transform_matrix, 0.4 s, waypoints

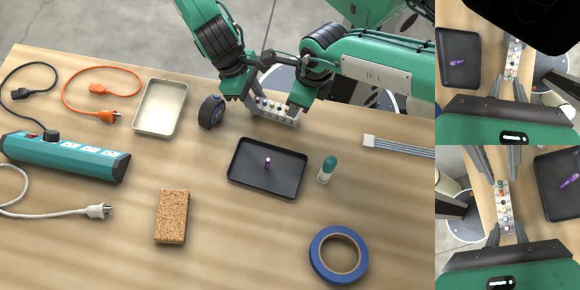R 420 88 28, -25 40 -88, 85 53 0, 31. L 380 166 75, 8 -12 -99, -85 -52 0, 26. Camera 799 506 887, -25 -40 -89, -82 58 -3
right matrix: -0.472 0.845 -0.251 0.420 0.745 0.534 0.398 0.088 0.471 0.001 -0.882 0.028; gripper: 0.031
left matrix: 0.519 -0.851 0.076 0.380 -0.843 -0.525 -0.119 0.166 0.141 -0.003 -0.990 0.075; gripper: 0.026

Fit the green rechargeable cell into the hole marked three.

right matrix: -0.468 0.846 -0.255 0.420 0.748 0.533 0.394 0.089 0.470 -0.006 -0.883 0.028; gripper: 0.000
left matrix: 0.526 -0.847 0.072 0.373 -0.839 -0.531 -0.119 0.162 0.139 0.002 -0.990 0.066
